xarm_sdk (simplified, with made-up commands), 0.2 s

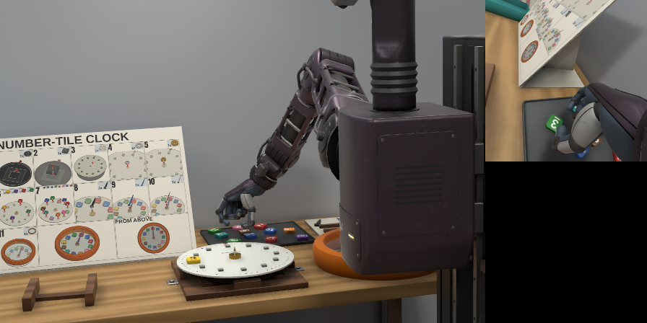R 221 -648 819, 15 22 -96, 80 -59 -1, 18, tips 14 18 91, 14 60 92, 5 36 62, -9 33 56, -18 33 50. Base. Camera 391 1105 1276, -11 -98 -17, -99 12 -4
arm.set_servo_cartesian([220.7, -647.9, 819.1, -179.6, -15.5, 53.5])
arm.set_gripper_position(185)
arm.move_thumb(13.8, 18.2, 90.6)
arm.move_index(13.9, 60.3, 91.6)
arm.move_middle(5.4, 36.4, 62.0)
arm.move_ring(-8.6, 33.5, 55.9)
arm.move_little(-17.6, 33.2, 49.8)
base.move(0.0, 0.0, 0.0)

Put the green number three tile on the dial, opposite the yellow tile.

arm.set_servo_cartesian([220.0, -652.8, 809.5, -180.1, -15.2, 52.1])
arm.set_gripper_position(188)
arm.move_thumb(14.1, 17.4, 91.0)
arm.move_index(13.5, 60.1, 91.6)
arm.move_middle(5.4, 36.4, 62.1)
arm.move_little(-17.4, 33.2, 49.9)
base.move(0.0, -0.1, 0.0)
